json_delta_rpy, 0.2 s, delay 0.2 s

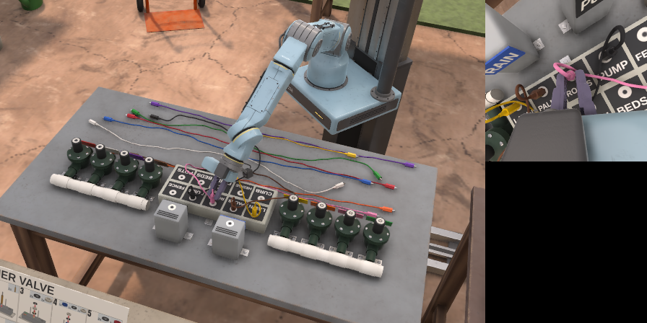R 733 354 83, 61 22 -76, 35 -94 0, 14. Base. Camera 1264 1303 1268, -39 -60 -69, -85 52 3

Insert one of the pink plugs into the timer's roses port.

{"arm": {"position": {"x": -0.3, "y": 0.1, "z": -5.2}, "grip": 0.00}}
